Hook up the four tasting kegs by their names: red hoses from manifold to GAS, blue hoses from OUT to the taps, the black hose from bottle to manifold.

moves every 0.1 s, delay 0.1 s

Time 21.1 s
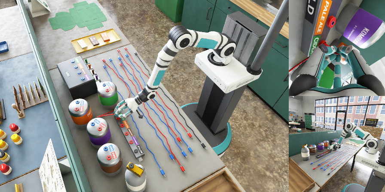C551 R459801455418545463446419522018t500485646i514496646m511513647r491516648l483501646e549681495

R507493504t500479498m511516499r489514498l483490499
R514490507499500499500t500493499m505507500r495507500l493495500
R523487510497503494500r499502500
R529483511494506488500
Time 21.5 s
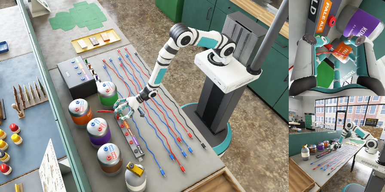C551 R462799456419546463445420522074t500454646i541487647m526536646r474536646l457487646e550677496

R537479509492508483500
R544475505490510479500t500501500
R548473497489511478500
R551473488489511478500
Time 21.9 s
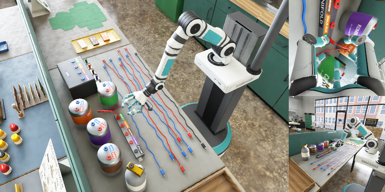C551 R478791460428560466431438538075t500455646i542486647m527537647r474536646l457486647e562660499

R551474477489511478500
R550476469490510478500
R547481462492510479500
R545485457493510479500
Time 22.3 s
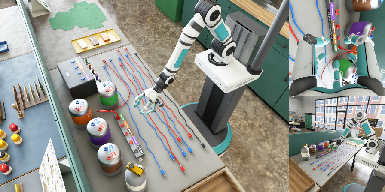C551 R501780451444576466424470558074t500455646i542486647m527537647r474536646l457486647e580645500

R543489453495510479500
R541492452497510480500
R538495452499510483500
R534499455500510485500
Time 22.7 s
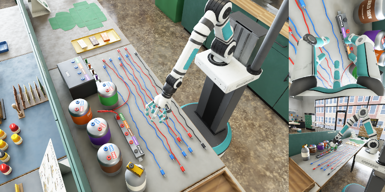C551 R522775429466588467431500572074t500455646i543486647m527537647r474536646l457486647e591643494

R532503455502511484500
R532507452504513484500
R533513450506515485500
R533519450507516486500
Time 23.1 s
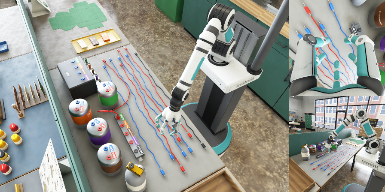C551 R535777410480595475445510583074t500455646i543486647m527537647r474536646l457486647e591647485

R530526453508517487500
R526532457510518489500
R520534467509516491500
R513532480507512495500
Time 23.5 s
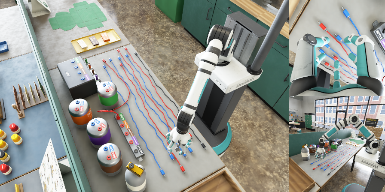C551 R548789389495600493470506595074t500455646i543486647m527537647r474536646l457486647e589664465

R507524491504507498500
R503515497
R500507500
R500502501499500500500
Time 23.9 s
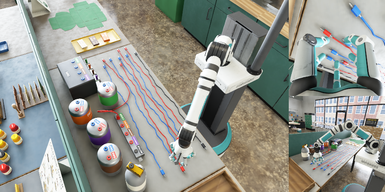C551 R552801383500600501482499598074t500455646i543486647m527537647r474536646l457486647e588676456

hold
hold
hold
R499510497500501500500t500503500i496501500m498497500r502498500l504501500
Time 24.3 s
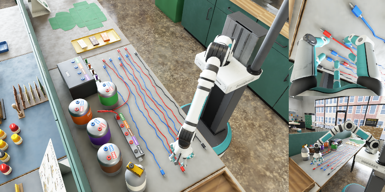C551 R552802383500600500482500598074t500455646i543486647m527537647r474536646l457486647e588677456

R498523493500502500500t500507500i493502500m496494500r504495500l507502500
R498529492499503499500t500510500i490503500m494492500r506492500l510503500
R498528493499503500500t500511500i489504500m493491500r507491500l511503500
R498524497t500511500i488504500m493490500r507490500l512504500
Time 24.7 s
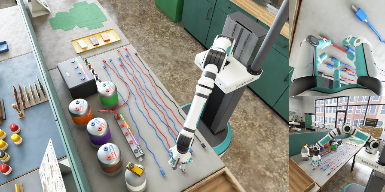C551 R551812380501600500486500599060t500463646i535488647m523531647r478531646l464488647e586684453

R500519499t500511500i488504500m493490500r507490500l512504500
R500512501t500511500i488504500m493490500r507490500l512504500
R501508502t500511500i488504499m494492501r507490500l512504499
R501505502t500512500i488504499m495494502r507490500l512504499
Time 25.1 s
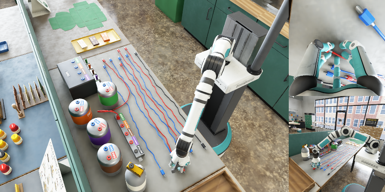C551 R551819379500600500487500599031t500476647i522493647m513517645r486520647l477493647e586691450

Rt500512500i494502500m494493501r507490500l500499500
Rt500507499i495502500m497496500r504495499l499498499
Rt500507499i496501500m496496499r504494499
R500504502500500500500t500508495i488504493m491491493r509490493l516504493
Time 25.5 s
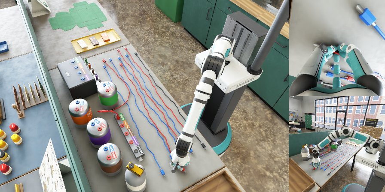C551 R551819379500600500487500599013t500486647i514496647m509510647r490512647l479494647e585692450

Rt500516490i478507485m485483485r515482485l527508486
Rt500521485i472509478m481476477r520476477l534510479
Ri477508481m481477478r519476478
Rt500519487i481507484l525506482
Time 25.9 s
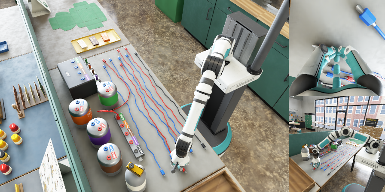C551 R551819379500600500487500599007t500489645i505498642m508507645r492510646l488498644e585692450

Rm482479480r517477480
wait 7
R501501502
R501496502
R500490502
R499479503t500517489i483506487m483482482r516480482l522505485
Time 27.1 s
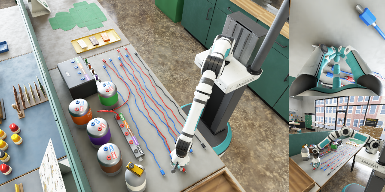C551 R551819379500600500487500599007t500489645i505498642m508507645r492510646l488498644e585691450

R498470505499499500500t500511494i491504494m488488490r511487490l514502492
R495465508495493503500t500508496i495502497m491491493r509490493l510501495
R492463511491487506500
R488460516489484508500
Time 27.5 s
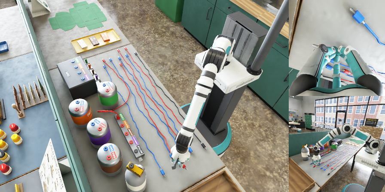C551 R550808381498600496482503598008t500488646i505498643m509507646r492510646l488498644e586681454

R483459520488483510500i494503496l511501494
R479461524488482512500
R475465528489483514500i495503497m490492493r509490493
R472469532490484517500l511501495
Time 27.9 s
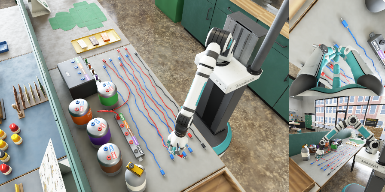C551 R542791388487596477456515588008t500488646i505497643m509507646r492509646l488498645e588661468

R470473533492485518500
R472479530494488517500
R475485527496491515500l510501495
R474488527497491515500t500508495m491492493r508491493
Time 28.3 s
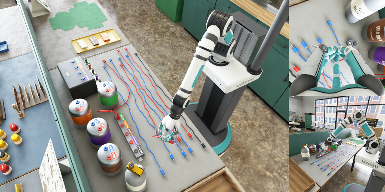C551 R529779401470587460434512574008t500488646i505497643m509507646r491509646l488498645e589650482

R468489532498491519500i496502497
R462490537499491522500t500508496m491493494
R457494541501491525500
R459498539503492525500t500509495i495503497m490492493r509490493l511501495
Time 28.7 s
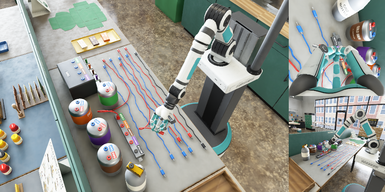C551 R515774413454574452423494564009t500488646i505497643m509507646r491509646l488498645e587647489

R460502535505494524500t500511494i492504495m489490491r510488491l513502493
R461506533506495524500t500512493i490504494m487488490r512487490l515503492
R461509530507495524500t500514492i489505492m486487488r513485488l517503490
R461512527509496524500t500514491i488505491m486485487r513484487l518503489
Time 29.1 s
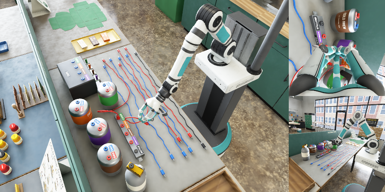C551 R496775429435557450425461554008t500488647i505498643m509507646r492509646l488498645e578651492

R461515524509497523500t500515491i487505490m485484486r514483486l519504488
R462518520509498523500i487505491m485485487l518504489
R464520514510498523500t500514491i488505491m486486487r513484487
R468521509509498521500t500514492i488505492m486486488l517503490
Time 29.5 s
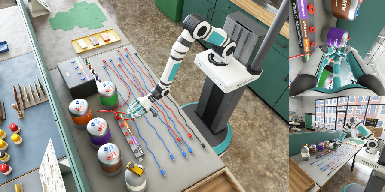C551 R478781439421538453442431542008t500488647i505497643m509507646r492509646l488498645e563664490

R474519503506498516500t500513492i489505492r512485488
R480516499504499511500m487487488l516503490
R487510498502500506500t500511494i492504495m489489491r511488491l513502493
R493505498t500507496i497502498m492494494r507492494l508501496
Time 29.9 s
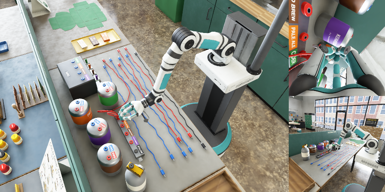C551 R465789441414522454460414533008t500488647i504497643m509507646r492509646l488498645e552680488

R497501499t500506497i499501500m493495496r506494496l506500498
hold
hold
Rt500506497i500501500m493496496
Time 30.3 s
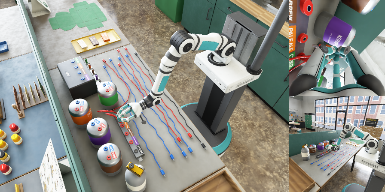C551 R463791440414521454462413532009t500488647i504497643m509507647r491509647l487498646e551683488

Rr506495496l506499497
Rt500505497i501501500m494497497l505499498
hold
hold
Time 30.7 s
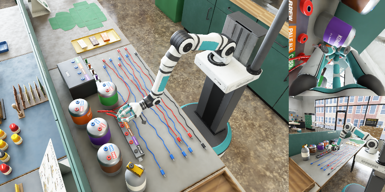C551 R463791440414521454462414532009t500488647i505497643m509507647r491510647l487498646e551683487

hold
R503506499
R505512498t500506497i500501500
R503511499t500503499i504500503m496500499r504498499l501498500
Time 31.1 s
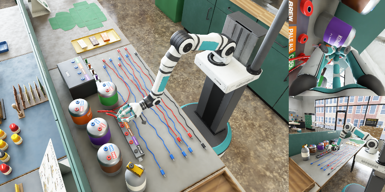C551 R464792440414521454461414532009t500487647i505497643m509507647r491509647l487498646e551684487

R501506501t500506497i500501500m493496496r506495496l505499497
R501504501
R501504501t500505497i501501500m494497497r506496496l505499498
R501504501
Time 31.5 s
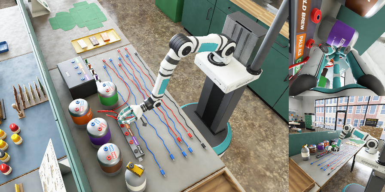C551 R465796439414521454462414532010t500487647i505497643m509508647r491510647l487498646e550687486

R501503502m494496497
R503503504t500506497i500501500m493495496r506494496l506499498
R505503507t500507497
R507504508t500507496i498502499m492493495r507492495l508500497
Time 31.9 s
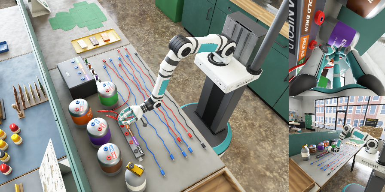C551 R465797439414521454462413532010t500487647i505497643m509508647r491510647l487498646e550689486

R507505507t500508496i497501499m491492494r508491494l509500496
Ri497502498
hold
hold
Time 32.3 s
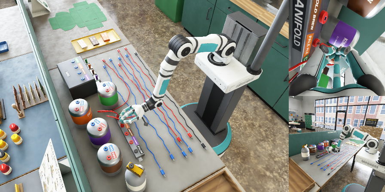C551 R467798441414520454462413532009t500488647i505498643m509509647r492510648l487499646e549689486

Ri498501499m491492494r507491494
R502502502500500499500t500506497i499501500m492493495r506492495l507499497
R501506501503500496500m492494495r506493495
R501511501506499493500i500501500m493494495l506499497
